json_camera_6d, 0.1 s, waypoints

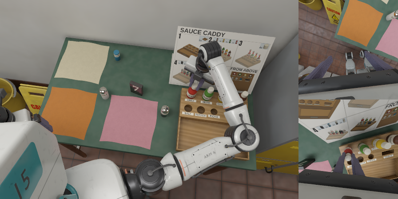R 204 -62 985, -1 39 92, 85 49 -20, 24. L -438 132 815, -1 39 92, 93 -33 15, 128. Base. Camera 1838, 1 -40 -92
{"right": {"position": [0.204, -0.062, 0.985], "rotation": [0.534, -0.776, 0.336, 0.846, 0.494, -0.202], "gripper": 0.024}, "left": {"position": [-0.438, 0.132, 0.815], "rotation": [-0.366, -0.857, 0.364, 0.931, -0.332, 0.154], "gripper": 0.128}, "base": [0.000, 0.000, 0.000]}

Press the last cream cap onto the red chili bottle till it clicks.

{"right": {"position": [0.204, -0.060, 0.989], "rotation": [0.534, -0.776, 0.336, 0.846, 0.494, -0.202], "gripper": 0.018}, "left": {"position": [-0.439, 0.133, 0.815], "rotation": [-0.366, -0.857, 0.364, 0.931, -0.332, 0.154], "gripper": 0.128}, "base": [0.000, 0.000, 0.000]}
